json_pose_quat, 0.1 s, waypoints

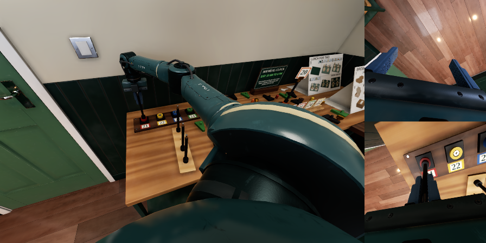R 621 -396 152, 0 1 -100, -64 -76 -1, 11. L 291 438 221, 0 0 -100, -12 99 0, 110. Base. Head -53 40. Camera 81 -68 503, 46 -61 -64, -80 -60 0
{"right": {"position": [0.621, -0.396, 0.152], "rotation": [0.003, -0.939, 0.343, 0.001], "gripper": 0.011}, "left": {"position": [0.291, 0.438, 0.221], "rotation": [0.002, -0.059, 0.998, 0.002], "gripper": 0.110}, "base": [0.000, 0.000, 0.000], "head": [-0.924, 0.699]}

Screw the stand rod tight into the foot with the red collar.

{"right": {"position": [0.621, -0.396, 0.153], "rotation": [0.006, -0.941, 0.339, 0.001], "gripper": 0.000}, "left": {"position": [0.292, 0.438, 0.221], "rotation": [0.000, -0.059, 0.998, 0.001]}, "head": [-0.917, 0.700]}
